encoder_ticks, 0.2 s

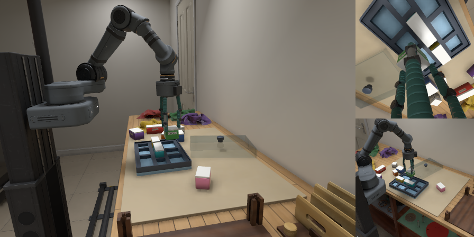R joints -56 80 33 108 -12 46 51, 477 -19 147, 0 0 -100, -100 -5 0, 68. Torso joints 871. Base. Camera 356 -935 396, 17 96 -23, 98 -18 -3
1410,2963,2422,3274,1913,2568,2624,68,871,0,0,2048

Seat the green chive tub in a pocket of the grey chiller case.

1428,2971,2445,3270,1911,2543,2618,60,871,0,0,2048
